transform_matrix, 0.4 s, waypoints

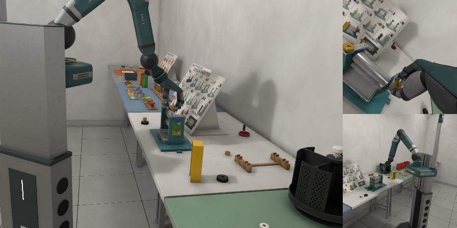R 353 -362 1038, 0 0 -100, 61 -80 0, 17, tips 16 31 124, 22 63 125, 4 62 125. Base. Camera -943 -892 1389, 89 37 -26, 39 -92 6
matrix: 0.795 0.607 0.002 0.353 0.607 -0.795 -0.005 -0.362 -0.002 0.005 -1.000 1.038; gripper: 0.017; thumb: 0.016 0.031 0.124; index: 0.022 0.063 0.125; middle: 0.004 0.062 0.125
base: 0.000 0.000 0.000

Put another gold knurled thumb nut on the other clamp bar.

matrix: 0.779 0.627 -0.018 0.354 0.627 -0.779 -0.006 -0.362 -0.018 -0.006 -1.000 1.030; gripper: 0.002; thumb: 0.017 0.043 0.121; index: 0.021 0.056 0.123; middle: 0.004 0.059 0.123
